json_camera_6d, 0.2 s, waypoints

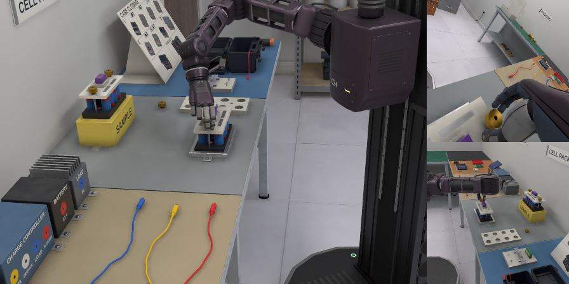R -14 -54 1583, 6 88 47, 18 45 -87, 34, tips 13 16 104, 20 62 106, 5 62 105, -8 34 55, -18 33 50. Base. Camera 1562, -5 -89 -46
{"arm": {"position": [-0.014, -0.054, 1.583], "rotation": [0.982, -0.134, 0.131, 0.179, 0.454, -0.873], "gripper": 0.034, "thumb": [0.013, 0.016, 0.104], "index": [0.020, 0.062, 0.106], "middle": [0.005, 0.062, 0.105], "ring": [-0.008, 0.034, 0.055], "little": [-0.018, 0.033, 0.050]}, "base": [0.000, 0.000, 0.000]}

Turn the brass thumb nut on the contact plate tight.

{"arm": {"position": [-0.013, -0.054, 1.581], "rotation": [0.780, -0.329, 0.532, 0.623, 0.332, -0.709], "gripper": 0.034, "thumb": [0.012, 0.016, 0.104], "index": [0.020, 0.062, 0.106], "middle": [0.005, 0.063, 0.106], "ring": [-0.008, 0.034, 0.056], "little": [-0.017, 0.033, 0.050]}, "base": [0.000, 0.000, 0.000]}
